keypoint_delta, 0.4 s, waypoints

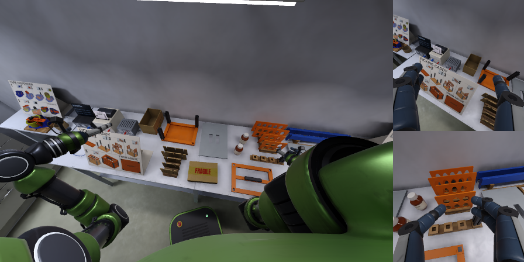R 537 707 371, 23 53 82, 97 -3 -26, 46, tips 0 -32 145, 12 31 147, -12 31 146. L -443 432 323, -21 53 82, 97 1 24, 126, tips 0 75 145, 12 -74 147, -12 -74 147. Base. Camera 922, 0 81 58, 100 0 0

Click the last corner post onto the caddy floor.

R498500500505500500497500502t500500500i500500500m500500500 L498501501500499499501500499 B464422521
